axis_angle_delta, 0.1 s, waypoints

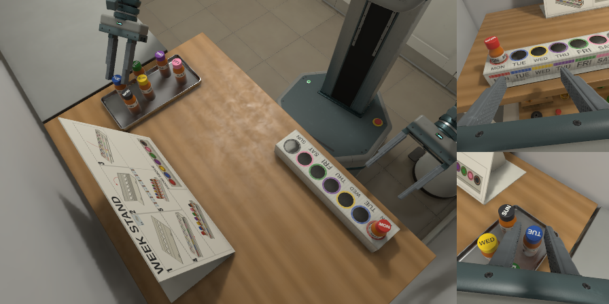R 749 -441 99, 70 25 -67, 33 -94 0, 41. L 520 319 66, 87 -24 -44, -27 -96 0, 96. Base. Camera 981 245 835, -31 -33 -89, -65 76 -5

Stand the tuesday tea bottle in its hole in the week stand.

right position: -0.1 -0.1 0.0; rotation: -0.50 -0.64 -0.58 0.2; gripper: 1.2
left position: 0.0 0.1 0.0
base: 0.0 0.0 0.0
